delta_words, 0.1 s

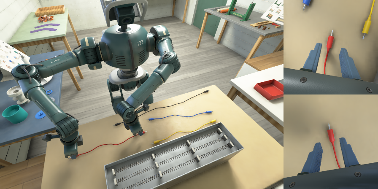R -346 643 240, -24 97 -9, -34 0 94, 36. L -33 643 352, 24 97 9, 34 0 -94, 36. Base. Camera 696, -2 73 69, 100 3 0

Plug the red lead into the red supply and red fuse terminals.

R left 2 down 5 near 1 tipaway 0 close 10 L right 2 down 5 away 1 tipaway 0 close 10 B500500500
